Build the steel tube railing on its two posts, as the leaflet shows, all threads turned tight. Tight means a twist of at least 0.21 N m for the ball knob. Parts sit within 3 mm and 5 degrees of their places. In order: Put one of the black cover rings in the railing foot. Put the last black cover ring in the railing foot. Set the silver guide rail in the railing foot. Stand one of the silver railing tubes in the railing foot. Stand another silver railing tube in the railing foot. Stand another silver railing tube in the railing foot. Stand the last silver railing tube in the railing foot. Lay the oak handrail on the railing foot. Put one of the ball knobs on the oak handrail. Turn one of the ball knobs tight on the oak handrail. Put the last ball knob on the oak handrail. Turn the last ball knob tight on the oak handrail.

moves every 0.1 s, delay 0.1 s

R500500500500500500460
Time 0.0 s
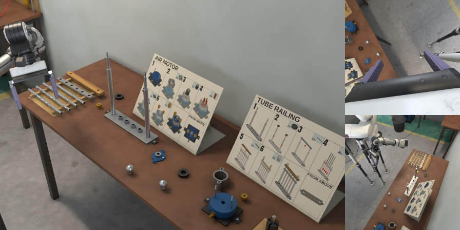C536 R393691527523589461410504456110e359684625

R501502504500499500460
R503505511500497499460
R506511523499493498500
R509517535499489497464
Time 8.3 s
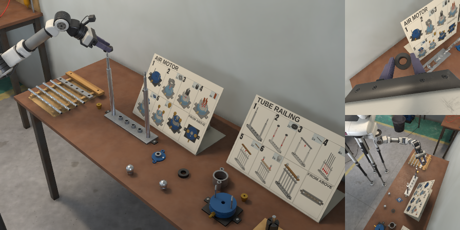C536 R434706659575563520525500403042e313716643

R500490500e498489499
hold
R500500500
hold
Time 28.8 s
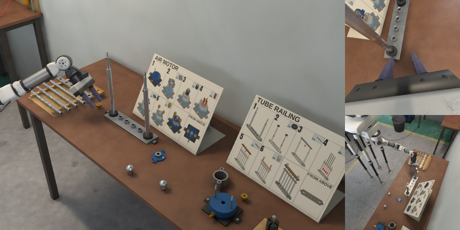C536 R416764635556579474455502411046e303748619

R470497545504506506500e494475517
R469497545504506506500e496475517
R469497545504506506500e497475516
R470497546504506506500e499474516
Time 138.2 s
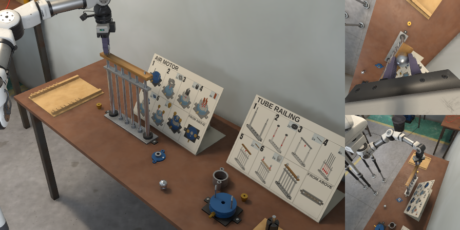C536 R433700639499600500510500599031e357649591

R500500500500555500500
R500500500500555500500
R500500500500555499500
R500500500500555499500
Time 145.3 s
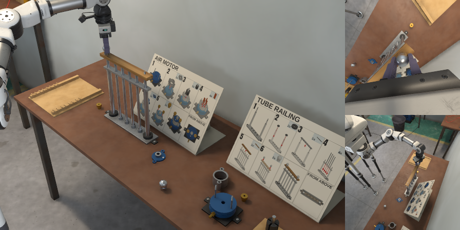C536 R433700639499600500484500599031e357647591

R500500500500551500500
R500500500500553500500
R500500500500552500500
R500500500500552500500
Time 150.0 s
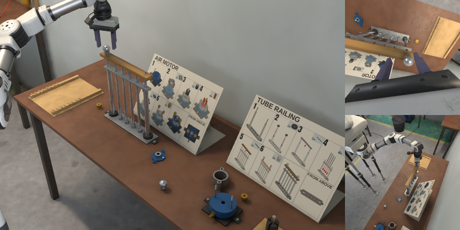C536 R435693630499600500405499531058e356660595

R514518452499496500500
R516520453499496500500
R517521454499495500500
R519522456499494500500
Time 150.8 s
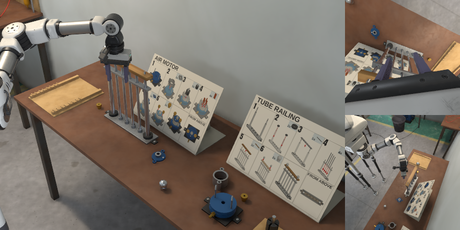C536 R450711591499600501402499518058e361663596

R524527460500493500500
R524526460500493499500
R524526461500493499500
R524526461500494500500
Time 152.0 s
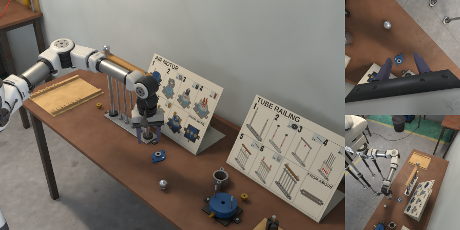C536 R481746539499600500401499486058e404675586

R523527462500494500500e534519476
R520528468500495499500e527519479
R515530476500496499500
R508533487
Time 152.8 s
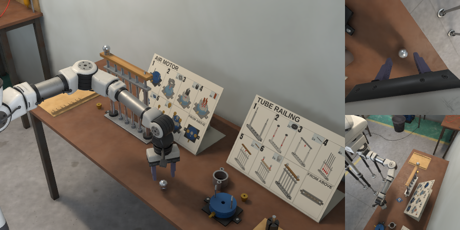C536 R493770519500600501403500475058e422690573

R500503500
hold
R500500500
hold
hold
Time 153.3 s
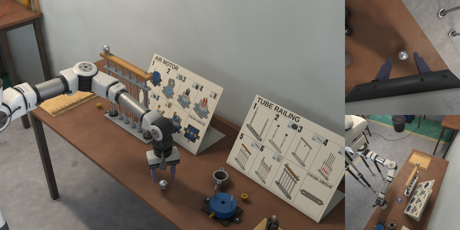C536 R493772519500600501403500475058e422691572

R500504500
R500510500
R499516500
R499519500
R499516501
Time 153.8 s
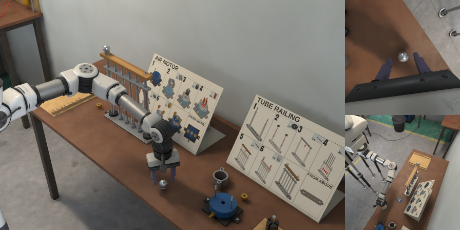C536 R492776519500600501403500475058e422693572

R500511501
R500505500
hold
hold
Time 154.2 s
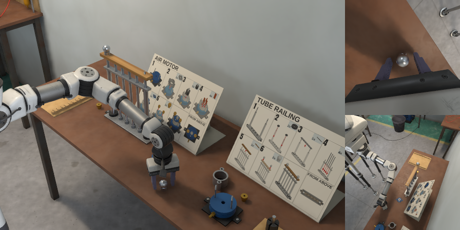C536 R492781520500600501403500475058e422695572

R500500500500500500460
hold
hold
hold
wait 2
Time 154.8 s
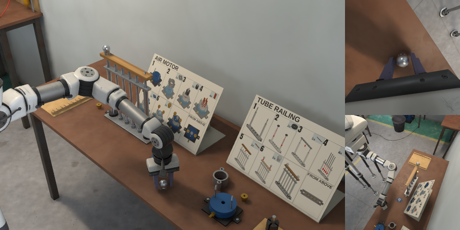C536 R492781520500600501403500475036e422695572

hold
hold
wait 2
R500492500
R500483500
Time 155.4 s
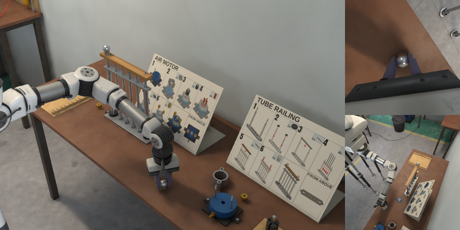C536 R492781520500600501403500475031e422695572

R499471503500498500500
R498464507500495500500
R496463514500489501500
R495467520500485501500
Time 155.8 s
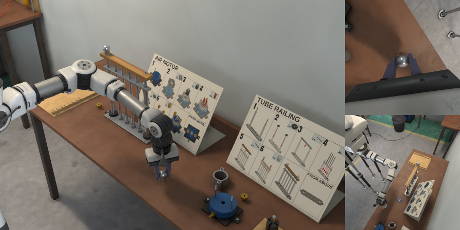C536 R492768522500600501405500470031e421689574

R495469523500483500500
R494469524500482500500
R494469525500481500500
R494470524500481500500
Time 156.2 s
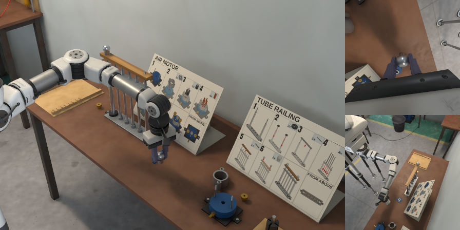C536 R489755532500600500416500446031e415682579

R494470524500482500500
R494469524500482500500
R494469524500482500500
R495469525500482500500
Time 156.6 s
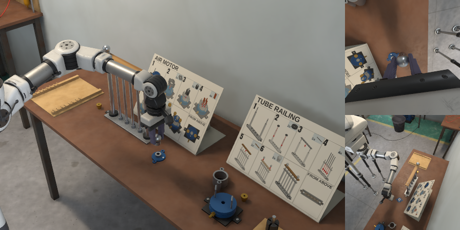C536 R487742542500600500434500425031e407674584

R495470525500482500500
R494470524500482500500
R494470524500481501500
R494470524500481501500
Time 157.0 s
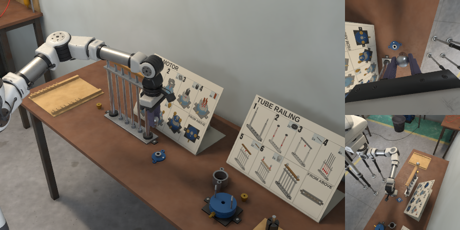C536 R485729553500600500457500410031e401667586

R495470523501482500500
R495472524501482500500
R495472523500482500500
R495473523500482500500
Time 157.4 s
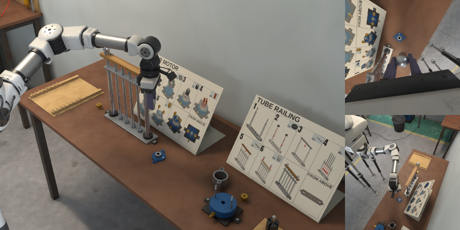C536 R482716563500600501483501401031e395660587

R495474523500482500500
R495475523500482500500
R495476523500481500500
R495476522500481500500
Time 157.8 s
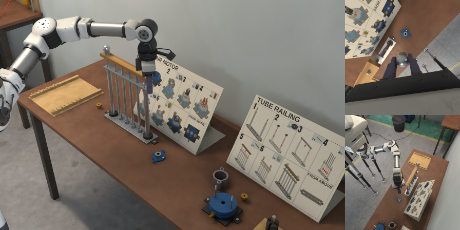C536 R480705573500600501511501401031e391655587

R495477521500482500500
R495477522501482500500
R495478522501482500500
R496478522500482500500
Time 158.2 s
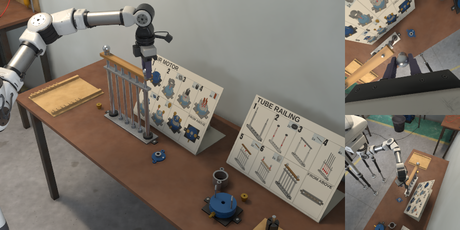C536 R478695583500600501538501407031e389649585

R495478522500482500500
R495478521500482500500
R496481520500483500500
R497487518500485500500
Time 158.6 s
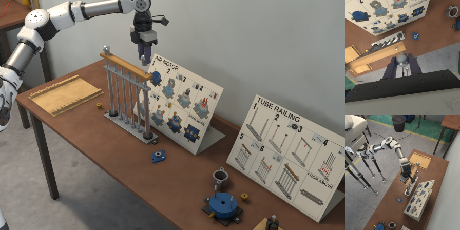C536 R476686592499600501561501421031e388645584

R498501512501490500500
R499512505
R499512501500499500500
R500505500
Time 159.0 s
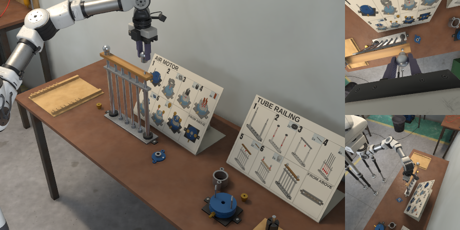C536 R475688597499600501571502429031e387645584

R500501499
hold
R500500500
hold
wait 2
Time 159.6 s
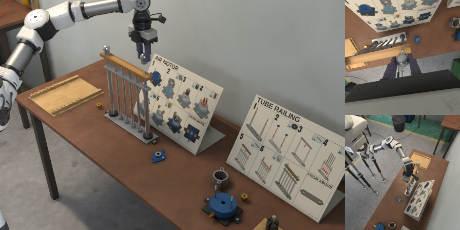C536 R475688597499600501571501429031e387646584

R500505500
R500511500
R500517500
R500520501
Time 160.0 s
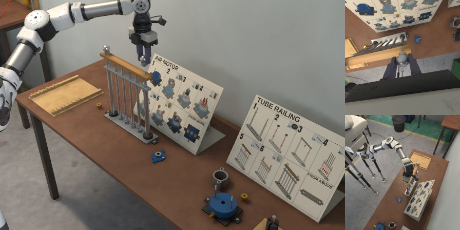C536 R475691597499600501570501429031e387647585

R499518501
R499513500
R500508500
R500504500
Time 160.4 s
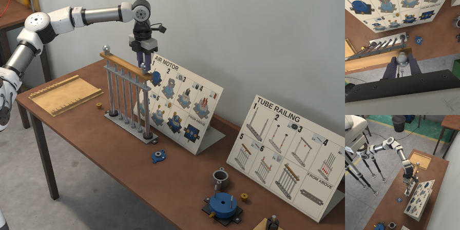C536 R475698597499600501570501429031e386650587

hold
hold
R500501500500522500500
R500501501500543500500
R500501501500552500500
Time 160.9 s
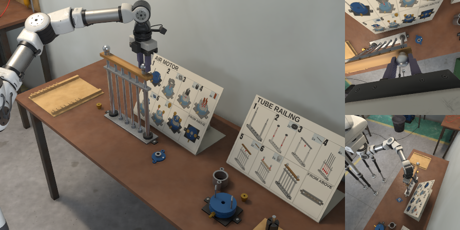C536 R475699597499600501561501421031e386651587

R500501501501553500500
R500501501501553500500
R500501501501553500500
R500501501501553501500
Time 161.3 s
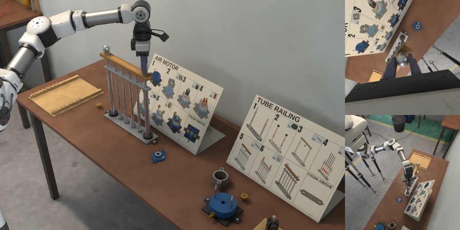C536 R475699596500600501488501401031e386655589

R500501501501553501500
R500501501501553500500
R500501501500553500500
R500501501500552500500
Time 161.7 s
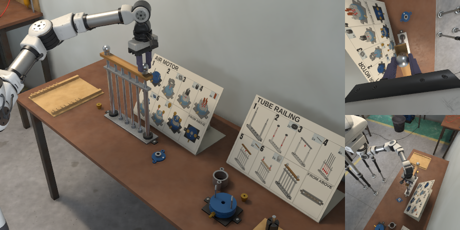C536 R475699596499600501421500438031e387658590

R500501501500552500500
R500501501501553500500
R500501501501553500500
R500501501500553500500
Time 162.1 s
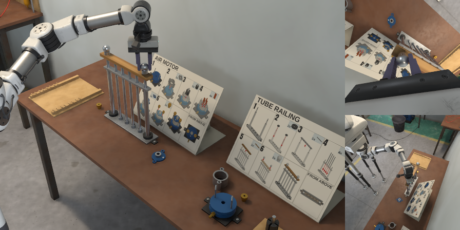C536 R475699596500600501401499511031e387661590

R499501501500553501500
R499501501501553501500
R499501501501549501510
R500501501501531501509
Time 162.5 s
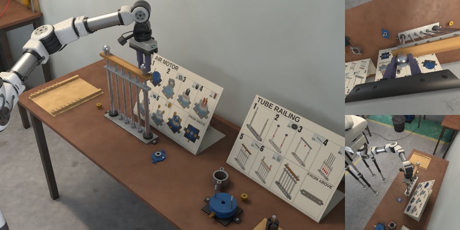C536 R475699596500600501438499578031e388663591

hold
hold
R500500500500500500500
hold
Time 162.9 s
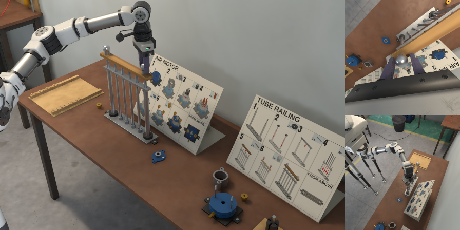C536 R475699597499600501461498592040e388664591

hold
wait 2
R500500500500478500500
R500500500500455500500
R500500500500446500500
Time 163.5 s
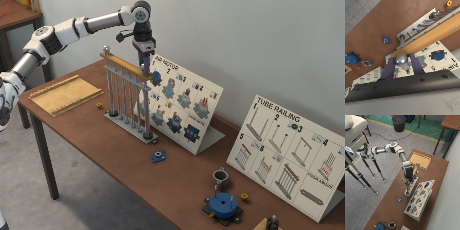C536 R475699597499600501451499587040e388664591

R500500500500445500500
R500500500500445499500
R500500500500446499500
R500500500500446499500
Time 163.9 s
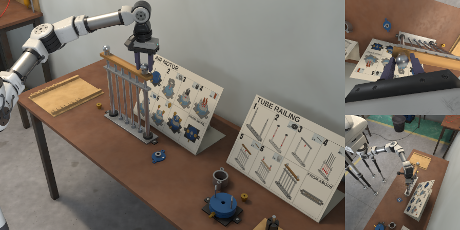C536 R475699597499600502403499524040e387661590

R500500500499445500500
R500500500499445500500
R500500500500445499500
R500500500500446499500
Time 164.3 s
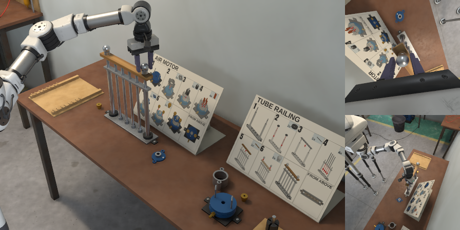C536 R475699597499600501416500446040e387658590

R500500500500446500500
R501500499500445500500
R500500499500445500500
R500500500500446499500
